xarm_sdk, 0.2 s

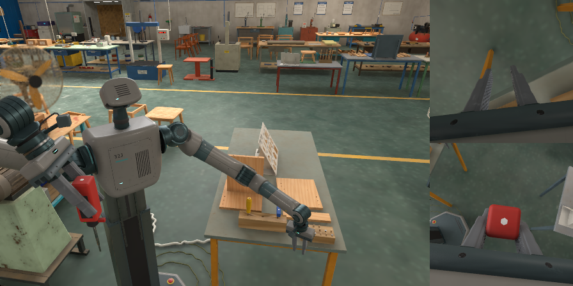R 602 -265 785, 29 41 -87, 82 -57 0, 42. L 574 633 64, -3 15 -99, -94 -34 -2, 36. Base. Camera 1235 -365 1220, -73 53 -44, 59 81 -1
right.set_servo_cartesian([601.5, -265.5, 785.4, -179.9, -30.1, 54.9])
right.set_gripper_position(277)
left.set_servo_cartesian([574.4, 633.4, 63.5, -178.6, 8.8, -70.1])
left.set_gripper_position(238)
base.move(0.0, 0.0, 0.0)

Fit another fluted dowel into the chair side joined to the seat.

right.set_servo_cartesian([601.2, -265.6, 786.4, -179.9, -30.1, 54.9])
right.set_gripper_position(211)
left.set_servo_cartesian([543.8, 690.2, 68.2, -179.2, 10.2, -74.7])
